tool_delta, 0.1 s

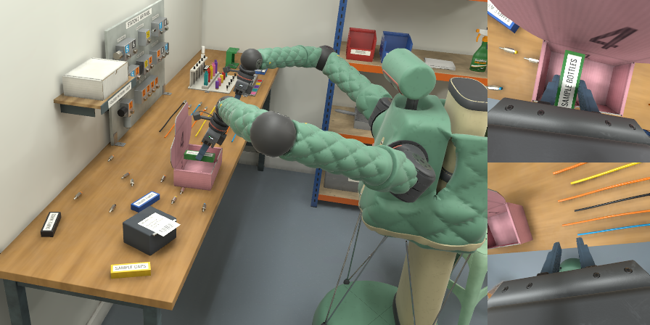R 11 830 2061, -29 95 -13, 12 17 98, 30. L -100 883 1729, -43 90 6, 15 0 99, 35. Base. Camera 990, 3 46 89, 100 -6 0

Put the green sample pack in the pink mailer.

R500499500500500500500 L501505515500500500498 B500500500
